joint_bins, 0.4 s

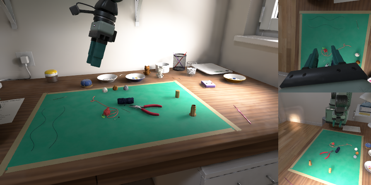R joints -16 42 2 99 -3 61 6, 406 88 192, -34 -14 -93, -25 97 -5, 44. Camera 411 -501 327, 22 89 -40, 97 -24 -1

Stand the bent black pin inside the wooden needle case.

135 194 127 55 111 181 94 119
